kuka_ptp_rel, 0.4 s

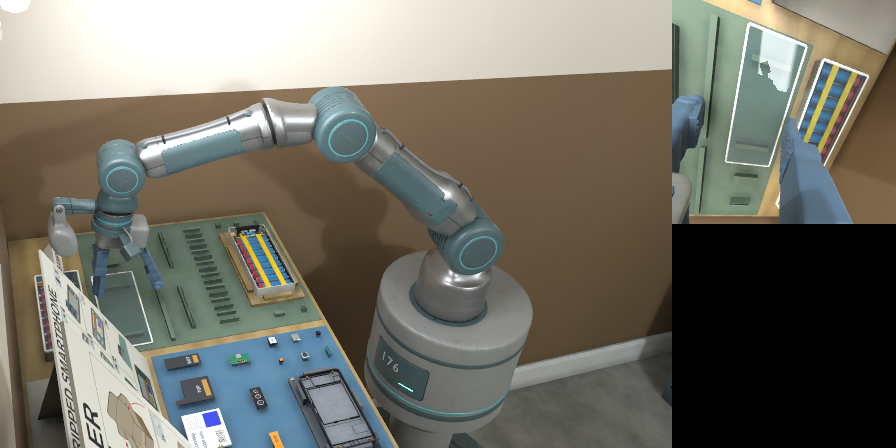R joints 27 44 63 1 64 85, 677 -321 60, 15 -6 -99, 92 -37 16, 86. Torso joints 36. Base. Camera 1198 658 958, -63 -55 -55, -71 69 13

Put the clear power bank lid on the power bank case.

PTP_REL {A1 -0.15, A2 2.00, A3 -0.68, A4 -0.02, A5 -1.29, A6 0.13}
